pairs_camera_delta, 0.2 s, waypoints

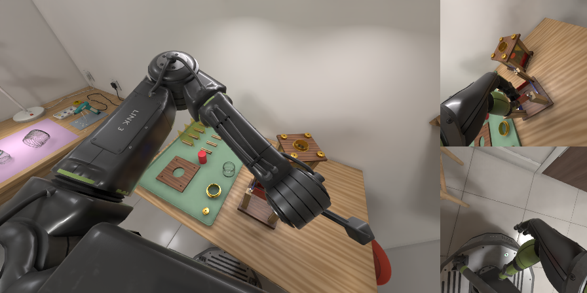R 268 847 554, -37 13 92, 52 85 9, 96, tips 15 -12 123, 21 106 124, 4 106 125, -13 107 122, -28 104 102. L 154 142 412, -9 66 74, -51 61 -61, 0, tips 14 -39 124, 23 -52 125, 7 -51 125, -10 -43 56, -22 -42 51. Base. Head 19 48. Camera 1423, 0 -67 -74

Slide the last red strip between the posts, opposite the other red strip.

R: position x=+0 y=+0 z=+0 rotation rx=+0.0 ry=+0.1 rz=-0.1 index index_x=+0 index_y=+0 index_z=+0 ring ring_x=+0 ring_y=+0 ring_z=+0 | L: position x=+1 y=+0 z=+1 rotation rx=+0.0 ry=+1.7 rz=+1.2 thumb thumb_x=+0 thumb_y=-13 thumb_z=-4 index index_x=-1 index_y=+6 index_z=-2 middle middle_x=-2 middle_y=+9 middle_z=-5 ring ring_x=+0 ring_y=+0 ring_z=+0 little little_x=+1 little_y=+1 little_z=+1 | base forward=+0 left=+0 turn_left=+0.0
